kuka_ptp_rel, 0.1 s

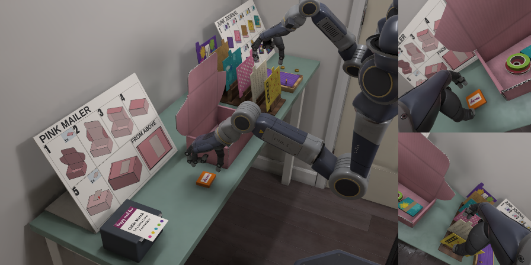R joints 49 45 -52 112 31 -99 22, 493 -237 243, 0 0 -100, 100 1 0, 74, tips 15 2 124, 24 91 125, 6 91 126, -10 41 66, -21 39 59. L joints -26 11 29 98 -6 -69 1, 510 202 65, 2 0 -100, -100 -9 -2, 60, tips 15 -9 124, 24 -85 126, 6 -85 125, -10 -40 66, -22 -39 60. Torso joints 641. Base. Camera 75 1045 815, 40 -73 -56, -88 -48 -1

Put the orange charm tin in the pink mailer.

R: GRIP(74.1)
L: PTP_REL {A1 -0.05, A2 -0.61, A3 -0.04, A4 -0.79, A5 0.17, A6 1.31, A7 0.28}
